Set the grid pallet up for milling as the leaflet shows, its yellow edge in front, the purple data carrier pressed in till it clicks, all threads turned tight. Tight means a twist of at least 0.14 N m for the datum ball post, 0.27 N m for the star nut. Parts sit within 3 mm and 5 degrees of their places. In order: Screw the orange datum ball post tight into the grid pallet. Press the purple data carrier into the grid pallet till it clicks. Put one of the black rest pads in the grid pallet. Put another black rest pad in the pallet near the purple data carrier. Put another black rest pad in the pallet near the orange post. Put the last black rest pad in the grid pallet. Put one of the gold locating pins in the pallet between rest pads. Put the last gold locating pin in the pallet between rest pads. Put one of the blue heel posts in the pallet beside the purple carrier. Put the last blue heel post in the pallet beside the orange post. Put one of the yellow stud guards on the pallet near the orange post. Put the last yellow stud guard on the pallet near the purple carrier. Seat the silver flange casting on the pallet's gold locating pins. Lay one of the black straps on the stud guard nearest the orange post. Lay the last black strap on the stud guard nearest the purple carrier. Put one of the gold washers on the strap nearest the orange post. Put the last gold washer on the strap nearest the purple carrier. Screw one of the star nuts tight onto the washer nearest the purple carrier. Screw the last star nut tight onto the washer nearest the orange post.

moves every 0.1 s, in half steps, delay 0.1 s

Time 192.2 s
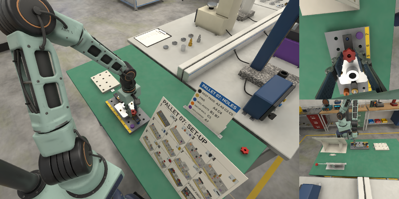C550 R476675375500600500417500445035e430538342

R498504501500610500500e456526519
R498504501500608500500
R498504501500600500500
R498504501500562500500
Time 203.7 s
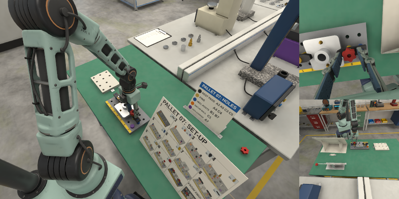C550 R475676375500600500582500443045e450532334

R500500500500396500500
R500500500500394500500
R500500500500396500500
R500500500500394500500e521498492
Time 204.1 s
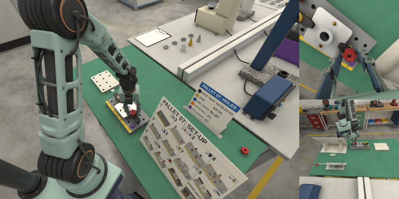C550 R475676375500600500598500519045e456532332

R500500500500394500500
R500500500500394500500
R500500500500394500500
R500500500500394500500
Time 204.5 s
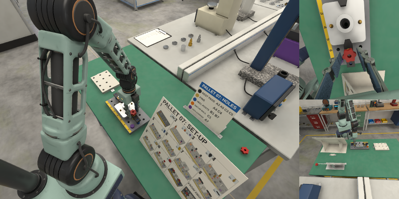C550 R475676375500600500554500584045e462532330

R500500500500396500500
R500500500500394500500
R499500498500392500500
R499500498500394500500
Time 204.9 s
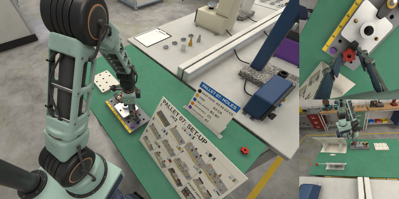C550 R475676375500600500477500597045e468533328

R500500500500396500500
R500500500500394500500
R500500500500394500500
R500500500500396500500e528508488
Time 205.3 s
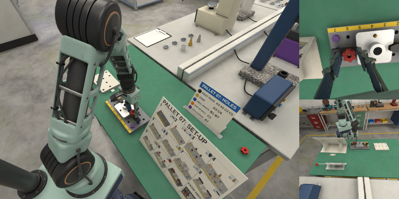C550 R475676375500600500414501551045e475534325

R500500500501430502500
R500500500501472502500
hold
hold
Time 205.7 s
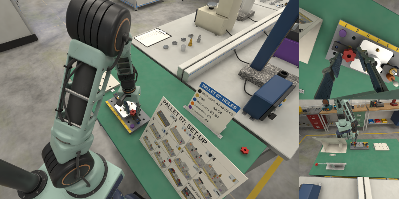C550 R475676375500600500402500522045e478535324

R500500500500502500460
R500500500500502500460
R500500500500500500460
R500500500500500500490
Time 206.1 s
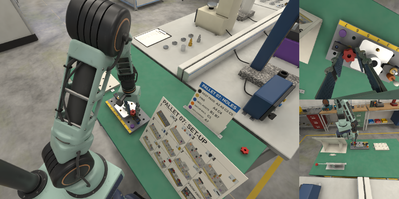C550 R475676375500600500403500522036e478535324

R500500500500504500490
R500500500500536500490
R500500500500578500500
R500500500500600500500
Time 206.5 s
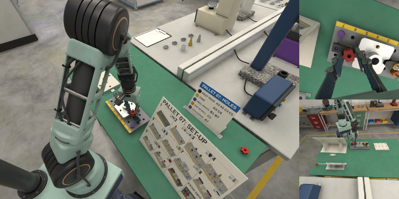C550 R475676375500600500413500550035e476534325

R500500500500604500500
R500500500500608500500
R500500500500606500500
R500500500500606500500
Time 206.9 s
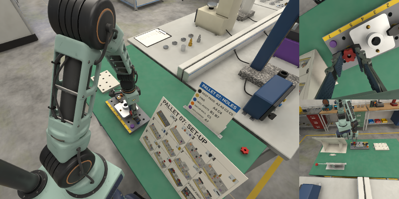C550 R475676375500600500474500597035e469533327

R500500500500608500500
R500500500500608500500e467496516
R500500500500606500500
R499500498500606500500
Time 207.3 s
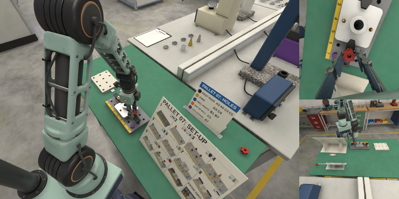C550 R475676375500600500553500585035e462532330

R499500498500606500500
R499500498500606500500
R499500498501606502500
R499500498501604502500
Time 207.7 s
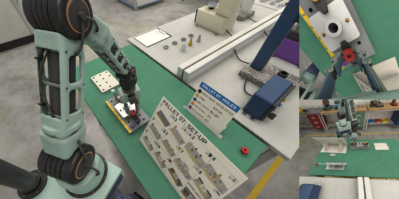C550 R475676375500600500598500521035e456532332

R499500498498604501500
R499502498498606501500
R499502498501606502500e467506514
R498502499501606502500
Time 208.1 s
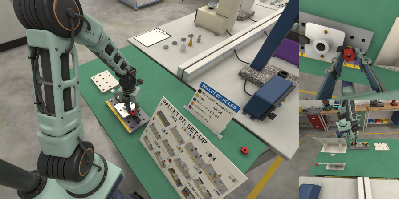C550 R475677375500600500583500445035e450532335

R498502499500606500500
R498502499500606500500
R498502499501608502500
R498502499501608502500
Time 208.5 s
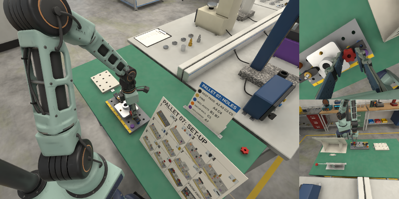C550 R476677375500600500518500402035e443534337

R498502499500606500500
R498502499500606500500
R498502499501604502500
R498502499500606500500
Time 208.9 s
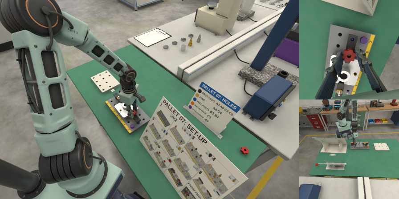C550 R476677375500600500442500419035e436536340

R498502501498606501500
R498502501498606501500
R498502501500606500500
R498502501500606500500e456524519
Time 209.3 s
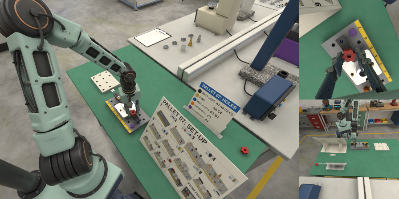C550 R475677375500600500401500486035e427540343

R498502501500604500500
R498502501500570500500
hold
R500502500500504500500
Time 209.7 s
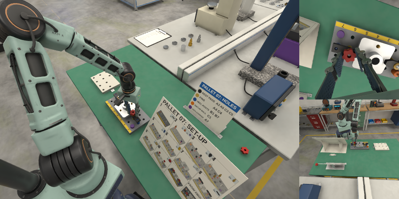C550 R475677375500600500407500536035e421543345

hold
R500502500500500500510
hold
hold
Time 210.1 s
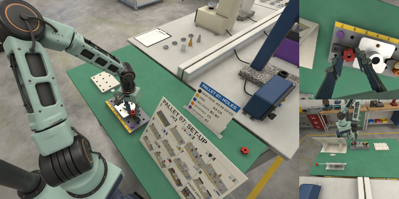C550 R475677375500600500407500537041e421544346

R500500500500498500500
R500498500500496500500
R500500500500464500500
R500500500500422500500
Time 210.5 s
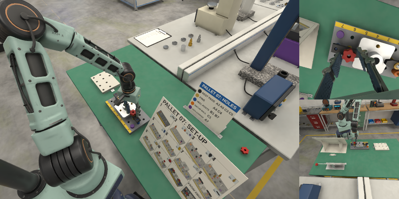C550 R475677375500600500404500526046e422543345

R502500499500398500500
R502498499500392500500
R500500500500392500500
R500500500500394500500
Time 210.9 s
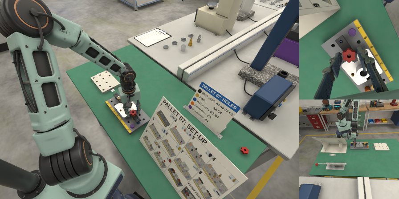C550 R475677375500600500413500451046e431538342

R500500500500394500500
R500498500500394500500e530490487
R500500500500392500500
R500500500500396500500
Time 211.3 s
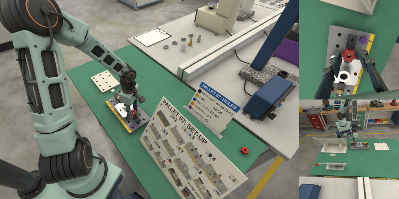C550 R475677375500600500475500403046e439535339

R500500500500394500500
R500500500500394500500
R500500500500394500500
R500500500500394500500
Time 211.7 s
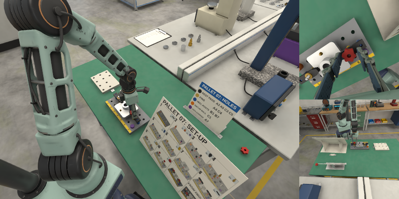C550 R475677375500600500553500415046e446533336

R500498500500396500500
R500498500500396500500
R500500500500394500500
R500500500500392500500
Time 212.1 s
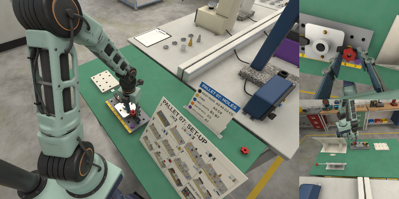C550 R475677375500600500598500479046e453532333

R500500500500394500500
R500500500500394500500
R500500500500396500500
R500500500500394500500
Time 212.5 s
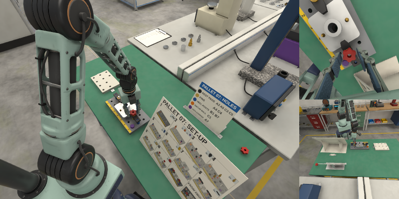C550 R475677375500600500583500556046e460532331

R500500500500394500500
R500500500500394500500e521500492
R500500500500394500500
R499500498500394500500
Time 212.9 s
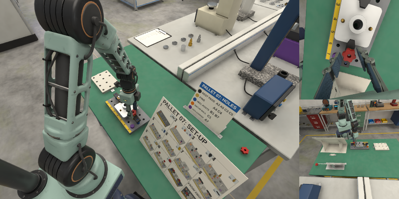C550 R475677375500600500517500599046e465532329

R499500498500396500500
R500502500500394500500
R500502500500394500500
R500500500500394500500
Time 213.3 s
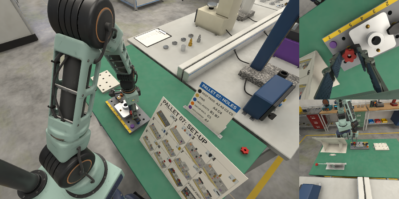C550 R475677375500600500441500581046e472533327

R500500500500396500500
R500500500500396500500
R500500500501430502500
R500500500501472502500
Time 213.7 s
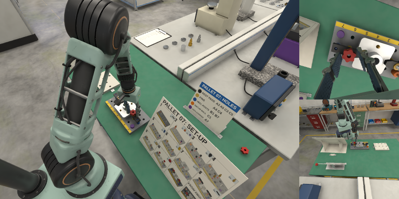C550 R475677375500600500403500525046e478535324

R500500500
hold
R500500500500502500460
R500500500500502500460
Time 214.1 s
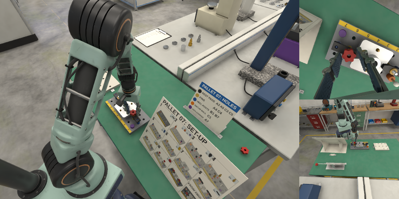C550 R475677375500600500403500522043e479535324

R500500500500500500460
R500500500500500500490
R500500500500502500490
R500500500500536500490
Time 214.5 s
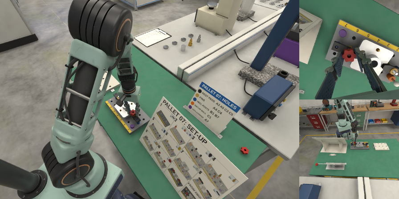C550 R475677375500600500403500523035e479535324

R500500500500578500500
R500500500500600500500
R500500500500604500500
R500500500500602500500
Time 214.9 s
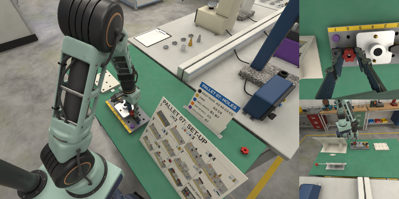C550 R475677375500600500438500579035e473533326

R500500500500604500500e463494515
R500500500500606500500
R500500500500606500500
R500500500500604500500
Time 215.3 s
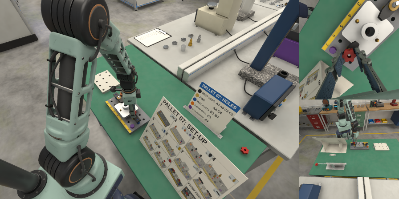C550 R475677375500600500512500599035e466532329

R500500500500606500500
R499500498500606500500
R499500498500604500500
R499500498500604500500
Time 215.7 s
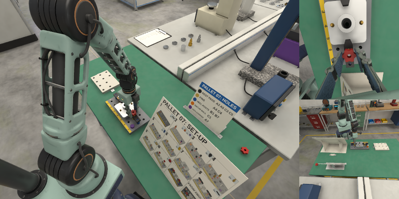C550 R475677375500600500580500560035e459532331

R499500498500602500500
R499500498500602500500
R499500498501604502500
R499500498501606502500
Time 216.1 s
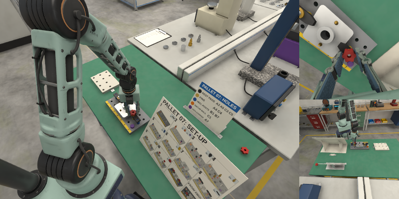C550 R475677375500600500599500486035e454532333

R499500498501604502500
R499500498501604502500e467506514
R498502499501604502500
R498502499501604502500
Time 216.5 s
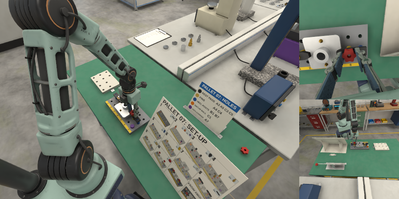C550 R475677375501600500560500420035e446533336

R498502499501606502500
R498502499501606502500
R498502499501604502500
R498502499500602500500
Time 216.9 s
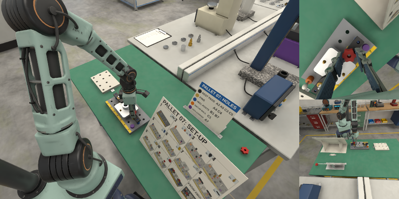C550 R476677375500600500486500401035e440535339

R498502499500606500500
R498502499500606500500
R498502499500604500500
R498502499500604500500
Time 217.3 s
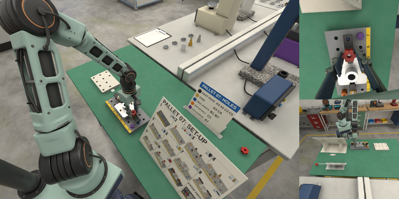C550 R475677375500600500419500441035e432538342

R498502501500606500500
R498502501500594500500e461522517
R498502501500576500500
R498502501500562500500
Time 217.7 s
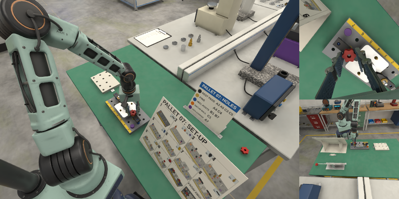C550 R475677375500600500400500506035e424542345

R498502501500548500500
R500502500500536500500
R500502500501526502500
R500502500501516502500
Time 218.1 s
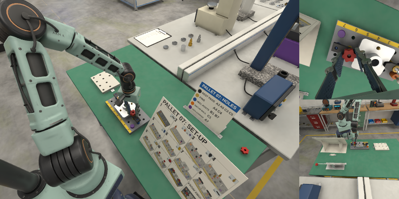C550 R475677375500600500406500533035e421544346

hold
hold
R500502500501502502517
hold
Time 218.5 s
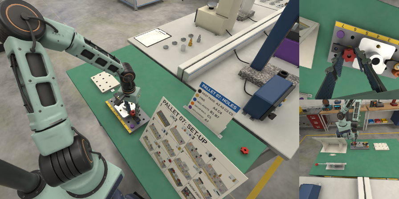C550 R475677375500600500406500535036e421544346

hold
hold
R500490500
R500468500
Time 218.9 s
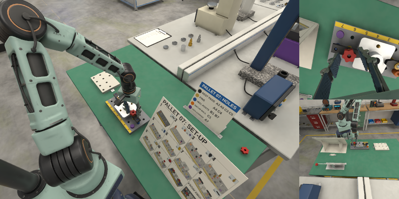C550 R475677375500600500407500536052e422543345

R507446504
R529428513
R554424522
R579438527498496501500
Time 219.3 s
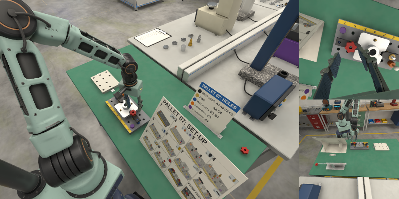C550 R481662377500600501407500536052e422539340

R593454527500488500500
R602468523500474500500
R606478515500458500500
R606486507501440502500e581516527
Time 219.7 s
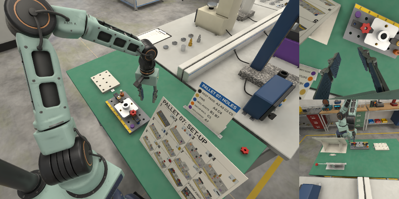C550 R502654382499600500402499518052e436541346

R608492500501426502500
R609500489502414501500
R608506479502408501500
R604510472500408500500
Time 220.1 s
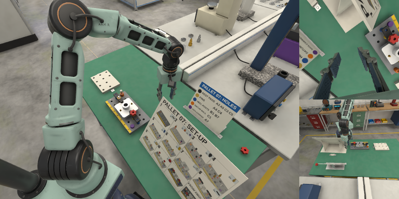C550 R526654381497600499410497457052e457545349

R600516465500408500500
R599518459500406500500
R596520451500406500500
R591522449498408501500
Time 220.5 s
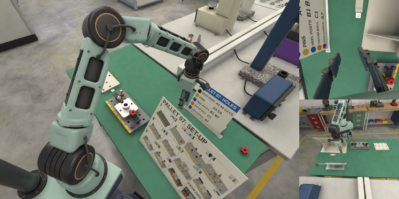C550 R548658372497600495459495409052e476549347

R588522445498408499500
R589524441499406498500e565522473
R588526437499406498500
R586526438499406498500
